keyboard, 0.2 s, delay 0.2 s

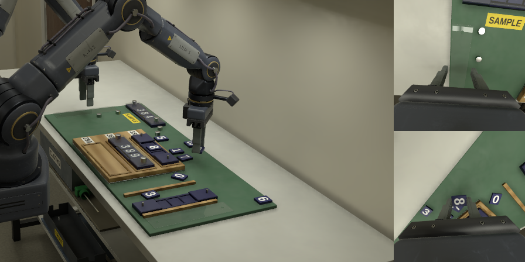R 42 665 1593, 0 100 0, -24 0 -97, 35. L -319 671 1945, 0 100 0, 48 0 -88, 57. Base. Camera 726, 2 36 93, 100 -6 0

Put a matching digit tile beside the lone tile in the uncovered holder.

R> a15 r3 q16 x34
